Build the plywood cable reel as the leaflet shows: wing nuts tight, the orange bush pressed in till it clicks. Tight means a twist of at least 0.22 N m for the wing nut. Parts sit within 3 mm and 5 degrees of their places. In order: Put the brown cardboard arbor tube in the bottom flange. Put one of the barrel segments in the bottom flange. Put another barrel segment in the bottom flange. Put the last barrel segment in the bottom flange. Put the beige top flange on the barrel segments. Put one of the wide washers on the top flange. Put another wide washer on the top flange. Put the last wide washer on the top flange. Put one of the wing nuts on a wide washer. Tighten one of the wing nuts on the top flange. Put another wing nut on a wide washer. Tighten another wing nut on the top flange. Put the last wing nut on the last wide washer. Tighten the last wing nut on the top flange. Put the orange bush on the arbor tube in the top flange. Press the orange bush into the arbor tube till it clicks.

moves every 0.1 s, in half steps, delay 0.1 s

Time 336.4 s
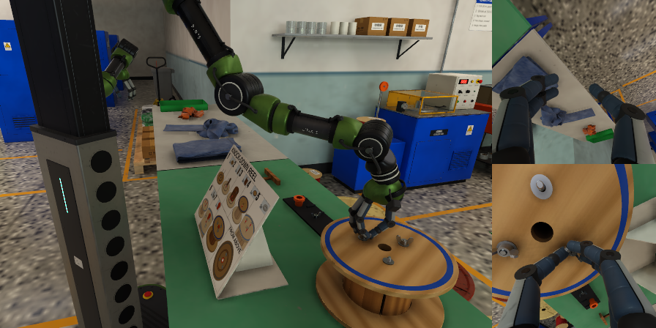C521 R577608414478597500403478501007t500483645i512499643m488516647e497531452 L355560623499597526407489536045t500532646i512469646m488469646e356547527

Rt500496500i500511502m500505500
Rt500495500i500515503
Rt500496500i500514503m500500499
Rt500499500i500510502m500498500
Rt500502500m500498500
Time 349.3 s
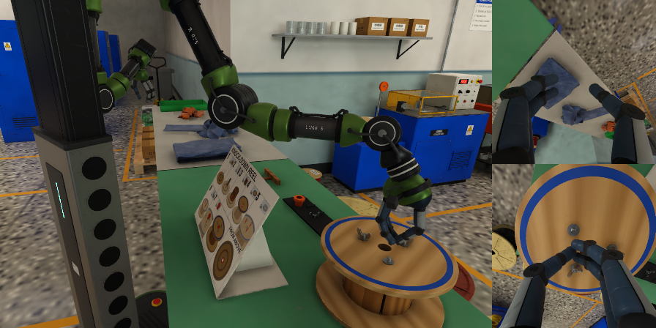C521 R587600397499600500424499566000t500495645i512505646m488504646e494537441 L380560616502597526413489549045t500532646i512469646m488469646e368547521

R485480556500562500500t500488501i500512501m500512501
R479488582500588500500t500486501i500514501m500514501
R476498602500608500500
R475506610497622501500
R475510615497628501500
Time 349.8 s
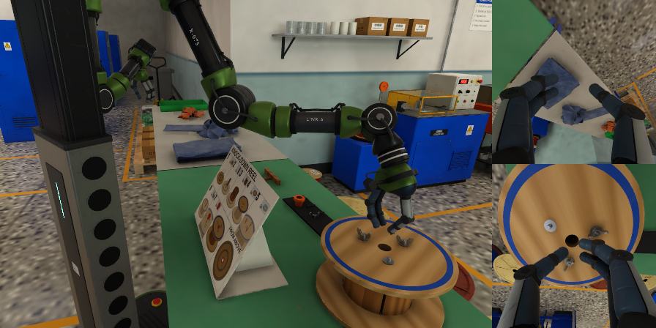C521 R584598408500600501459499591018t500482645i512517646m488517647e493538447 L380560616502597526413489549045t500532646i512469646m488469646e368547521

R475514615498630499500
R473516614500628489500
R470516611502624477500
R468516606509616459500
R466514600515608444500
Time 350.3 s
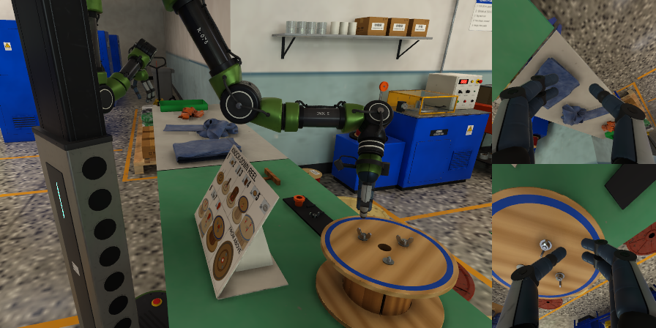C521 R579602434509600499552496586022t500480645i512519647m488519647e496538455 L380560616502597526413489549045t500532646i512469646m488469646e368547521

R466514600527606440500
R464516604540608447500
R467518607550610464500
R470518611561612481500
R474518612561612502500
